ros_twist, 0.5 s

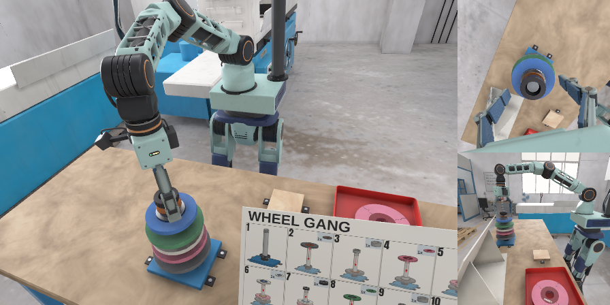R 678 62 236, 0 -1 -100, -71 -70 0, 117. Base. Camera 1015 385 662, -73 -34 -59, -36 93 -9

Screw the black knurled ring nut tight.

twist: {linear: {x: 0.000, y: 0.000, z: 0.019}, angular: {x: 0.00, y: 0.00, z: 0.91}}
gripper: {position: 0.073}
cmd_vel: {linear: {x: 0.000, y: 0.000}, angular: {z: 0.000}}
